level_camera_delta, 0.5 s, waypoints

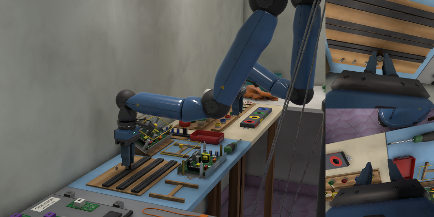R 323 531 2061, 0 100 0, -42 0 -91, 45. L -128 604 1641, 0 100 0, -43 0 -90, 20. Base. Camera 650, 0 24 97, 100 1 0

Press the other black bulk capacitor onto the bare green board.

R500501500 L520450500500499500480
